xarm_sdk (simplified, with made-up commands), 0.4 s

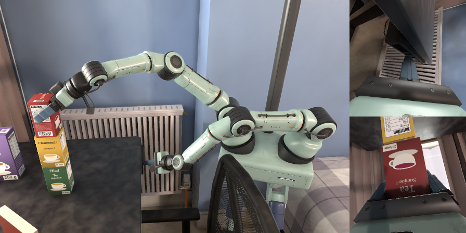R 359 -750 1129, 32 -76 -57, 92 39 0, 83. L 48 -515 752, -34 -84 -42, -50 -22 84, 0. Camera 1016 -91 1530, -85 -26 -45, -29 96 1
right.set_servo_cartesian([359.1, -749.6, 1128.7, -179.5, 55.1, 113.5])
right.set_gripper_position(754)
left.set_servo_cartesian([48.4, -514.9, 752.3, 116.9, -20.4, -32.2])
left.set_gripper_position(0)

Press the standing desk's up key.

right.set_servo_cartesian([359.1, -749.4, 1138.2, -179.5, 55.0, 113.4])
right.set_gripper_position(741)
left.set_servo_cartesian([50.3, -520.1, 761.5, 116.9, -20.5, -32.2])
